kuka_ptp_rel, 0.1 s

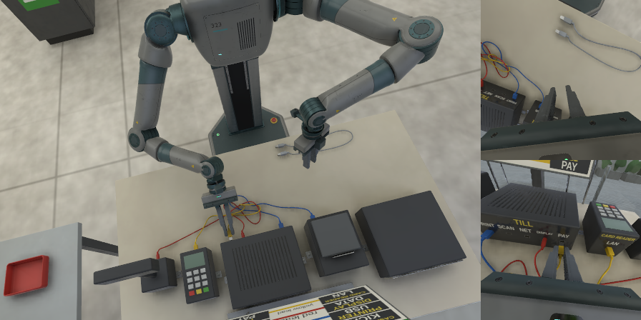R joints 32 33 -52 107 0 -67 58, 723 -200 900, 82 0 -57, 0 -100 0, 14. L joints 100 36 -112 119 77 -71 -63, 568 156 1008, 20 0 -98, -51 85 -11, 26. Torso joints 803. Base. Camera 952 -88 2010, -42 0 -91, 22 97 -10

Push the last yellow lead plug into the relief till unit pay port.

R: PTP_REL {A1 0.07, A2 -0.03, A3 0.02, A4 -0.32, A5 0.07, A6 0.25, A7 -0.06}
R: GRIP(0.0)
